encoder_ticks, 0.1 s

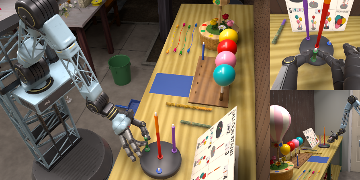R joints 6 33 9 136 -4 -41 83, 716 48 909, 79 12 -61, 17 -98 3, 6, tips 0 -16 175, 30 98 175, 0 13 177, -30 98 175. Torso joints 486. Base. Camera 1225 -536 1890, -50 56 -66, 81 58 -12
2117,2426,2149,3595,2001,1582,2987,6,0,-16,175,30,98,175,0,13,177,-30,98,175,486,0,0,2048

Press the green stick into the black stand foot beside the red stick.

2116,2441,2148,3594,2002,1567,2984,0,0,10,161,30,99,175,0,-28,152,-30,98,176,486,0,0,2048
